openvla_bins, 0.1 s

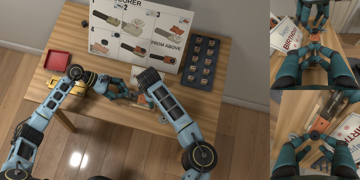R 75 31 1165, 13 31 94, -30 -89 33, 25, tips 19 -21 132, 19 20 132, -19 19 131, -19 -19 131. L -48 13 1180, 85 38 36, -26 91 -34, 0, tips 19 5 131, 19 -8 131, -19 -7 131, -19 6 130. Base. Camera 1964, 0 -35 -94

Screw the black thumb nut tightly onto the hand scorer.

128 128 128 128 128 128 22 128 132 128 128 124 127 128 129 127 128 127 127 128 128 128 128 128 128 1 128 128 128 128 128 128 128 128 128 128 128 128 128 128 128
